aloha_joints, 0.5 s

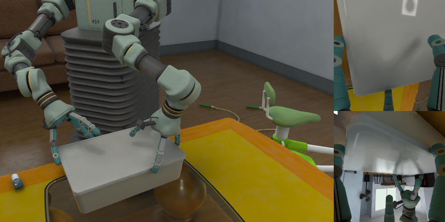R joints 59 6 -71 66 -115 59 69, 572 149 573, 11 70 -70, -80 48 36, 142, tips 0 -89 144, 76 41 145, -71 41 147. L joints 81 -6 105 74 -43 -114 48, 506 359 559, -7 -36 -93, -15 -92 37, 142, tips 0 82 147, 73 -47 144, -77 -48 143. Torso joints 112. Camera 1197 599 1062, -85 -25 -46, -29 96 2
[1.407, -0.109, 1.831, 1.300, -0.759, -1.998, 0.836, 1.00, 0.000, 0.082, 0.147, 0.073, -0.047, 0.144, -0.077, -0.048, 0.143, 1.038, 0.109, -1.238, 1.146, -2.002, 1.029, 1.197, 1.00, 0.000, -0.089, 0.144, 0.076, 0.041, 0.145, -0.071, 0.041, 0.147, 0.112]

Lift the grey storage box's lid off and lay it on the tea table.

[1.435, -0.117, 1.831, 1.318, -0.768, -2.023, 0.838, 1.00, 0.000, 0.082, 0.147, 0.068, -0.036, 0.148, -0.065, -0.033, 0.149, 1.052, 0.118, -1.234, 1.182, -2.004, 1.041, 1.223, 0.99, 0.000, -0.075, 0.149, 0.066, 0.040, 0.148, -0.071, 0.041, 0.147, 0.112]
